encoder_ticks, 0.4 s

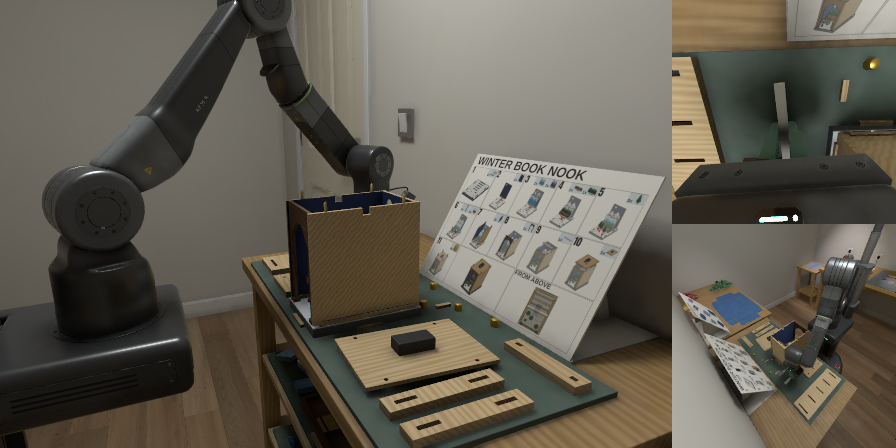R joints -18 51 85 0 44 16, 576 100 37, 1 0 -100, 4 -100 0, 12. Torso joints 483. Base. Camera 143 -770 377, 36 90 -24, 92 -38 -3
1842,2627,3011,2046,2550,2228,12,483,0,0,2048

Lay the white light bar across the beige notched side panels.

1837,2541,2958,2080,2694,2046,0,483,0,0,2048
